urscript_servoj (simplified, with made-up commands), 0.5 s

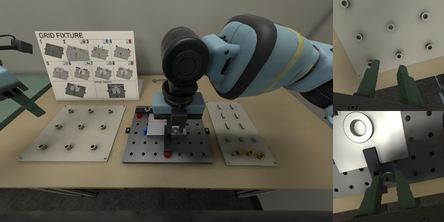R joints 131 19 -83 112 103 -96 95, 397 -27 101, -1 -1 -100, -1 -100 1, 22. L joints 138 71 -82 114 106 -109 16, 425 365 158, 0 0 -100, -51 -86 0, 29. Torso joints 340. Base. Head 0 48. Camera 215 0 383, 67 0 -74, 0 -100 0
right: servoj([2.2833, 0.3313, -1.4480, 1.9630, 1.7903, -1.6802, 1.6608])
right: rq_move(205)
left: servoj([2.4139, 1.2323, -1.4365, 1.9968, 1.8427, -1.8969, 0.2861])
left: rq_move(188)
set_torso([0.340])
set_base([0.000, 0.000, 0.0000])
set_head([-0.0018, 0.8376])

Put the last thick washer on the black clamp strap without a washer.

right: servoj([2.2673, 0.2643, -1.4643, 1.9259, 1.7604, -1.6588, 1.6854])
right: rq_move(228)
left: servoj([2.4158, 1.2327, -1.4349, 1.9959, 1.8440, -1.8980, 0.2858])
set_base([0.000, 0.000, 0.0001])
set_head([-0.0046, 0.8374])
